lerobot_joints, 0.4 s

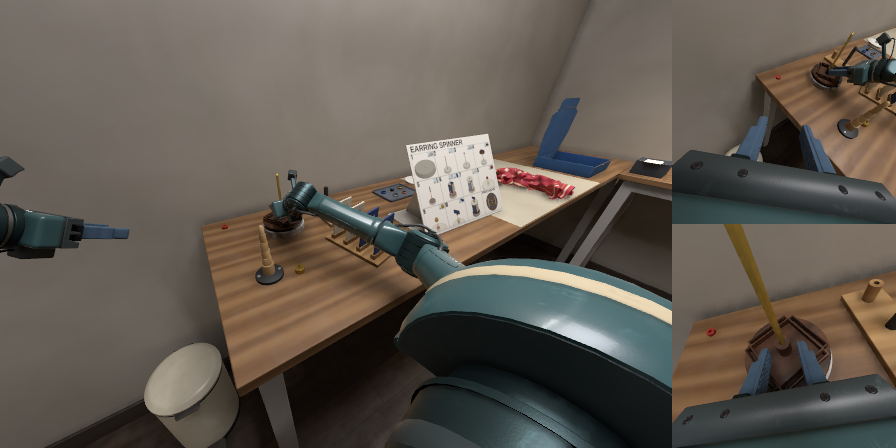R joints 54 48 -42 80 -148 57 38, 682 -418 926, 79 -20 -58, -24 -97 0, 36. L joints 70 3 -28 60 -119 74 -29, 669 -24 1041, 40 -72 -57, -87 -49 0, 45. Torso joints 330. Base. Head -45 31. Camera 93 -64 1282, 61 -61 -51, -71 -70 0
{"right_j1.pos": 53.5, "right_j2.pos": 48.2, "right_j3.pos": -41.9, "right_j4.pos": 79.6, "right_j5.pos": -148.0, "right_j6.pos": 57.5, "right_j7.pos": 38.1, "right_grip.pos": 33, "left_j1.pos": 69.6, "left_j2.pos": 2.9, "left_j3.pos": -28.4, "left_j4.pos": 60.0, "left_j5.pos": -118.8, "left_j6.pos": 74.0, "left_j7.pos": -28.9, "left_grip.pos": 41, "t1.pos": 330.1, "forward.pos": 0.0, "left.pos": 0.0, "turn_left.pos": 0.0, "pan.pos": -45.2, "tilt.pos": 30.7}

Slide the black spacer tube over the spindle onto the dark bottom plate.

{"right_j1.pos": 58.8, "right_j2.pos": 51.2, "right_j3.pos": -39.8, "right_j4.pos": 82.9, "right_j5.pos": -144.3, "right_j6.pos": 69.4, "right_j7.pos": 38.3, "right_grip.pos": 35, "left_j1.pos": 69.6, "left_j2.pos": 2.9, "left_j3.pos": -28.4, "left_j4.pos": 60.0, "left_j5.pos": -118.8, "left_j6.pos": 74.0, "left_j7.pos": -28.9, "left_grip.pos": 41, "t1.pos": 330.2, "forward.pos": 0.0, "left.pos": -0.3, "turn_left.pos": 0.0, "pan.pos": -45.1, "tilt.pos": 30.7}
